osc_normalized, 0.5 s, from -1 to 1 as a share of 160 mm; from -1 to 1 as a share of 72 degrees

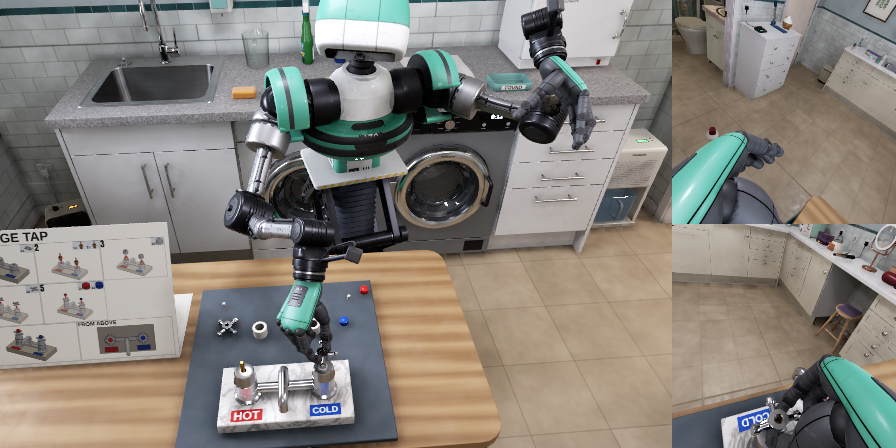R 652 -285 156, 30 24 -93, 62 -78 0, 8, tips 15 29 124, 16 60 125, 7 45 62, -10 43 56, -22 42 51. L 525 191 480, 43 -65 -63, -72 -67 19, 96, tips 15 12 123, 21 -106 124, 4 -106 125, -13 -107 122, -28 -104 102. Base. Camera 1210 -414 923, -75 22 -63, 28 96 -1

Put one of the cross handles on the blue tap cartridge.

[0.000, 0.004, -0.065, 0.000, 0.000, 0.000, 1.00, 0.000, 0.000, 0.000, 0.000, 0.000, 0.000, 0.000, 0.000, 0.000, 0.000, 0.000, 0.000, 0.000, 0.000, 0.000, 0.000, 0.000, 0.000, 0.000, 0.000, 0.000, -1.00, 0.000, 0.000, 0.000, 0.000, 0.000, 0.000, 0.000, 0.000, 0.000, 0.000, 0.000, 0.000, 0.000, 0.000, 0.000, 0.000, 0.000, 0.000]
